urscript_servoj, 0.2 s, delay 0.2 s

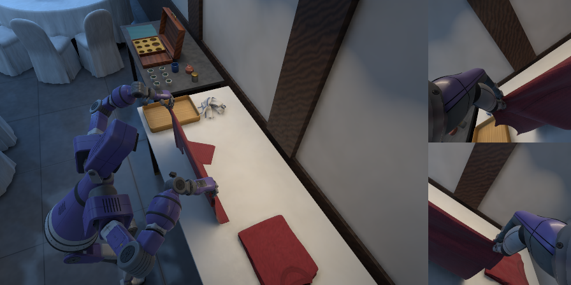R joints 6 118 48 123 75 -60 63, 521 -238 339, 31 0 -95, 95 -1 31, 0, tips 16 37 125, 22 51 126, 9 53 126, -12 47 122. L joints 106 80 -41 111 74 -75 28, 523 375 337, 31 0 -95, -95 1 -31, 0, tips 16 -38 125, 21 -53 126, 7 -53 126, -13 -48 122. Torso joints 380. Base. Camera 236 -838 1416, 29 60 -75, 92 -39 4
servoj([0.1081, 2.0553, 0.8303, 2.1511, 1.3066, -1.0522, 1.1077]) # right
rq_move(255) # right
set_thumb([0.016, 0.037, 0.125]) # right
set_index([0.022, 0.051, 0.126]) # right
set_middle([0.009, 0.053, 0.126]) # right
set_ring([-0.012, 0.047, 0.122]) # right
servoj([1.8518, 1.3994, -0.7143, 1.9359, 1.2965, -1.3143, 0.4863]) # left
rq_move(255) # left
set_thumb([0.016, -0.038, 0.125]) # left
set_index([0.021, -0.053, 0.126]) # left
set_middle([0.007, -0.053, 0.126]) # left
set_ring([-0.013, -0.048, 0.122]) # left
set_torso([0.380])
set_base([0.000, 0.000, 0.0000])

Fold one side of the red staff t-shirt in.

servoj([0.2385, 2.0359, 0.8784, 2.1486, 1.4206, -1.1310, 1.0374]) # right
set_thumb([0.021, 0.081, 0.100]) # right
set_index([0.018, 0.024, 0.112]) # right
set_middle([0.005, 0.039, 0.118]) # right
servoj([1.9495, 1.3898, -0.6332, 1.9398, 1.3400, -1.4323, 0.4714]) # left
set_thumb([0.021, -0.083, 0.099]) # left
set_index([0.018, -0.026, 0.112]) # left
set_middle([0.005, -0.038, 0.118]) # left
set_ring([-0.012, -0.047, 0.122]) # left
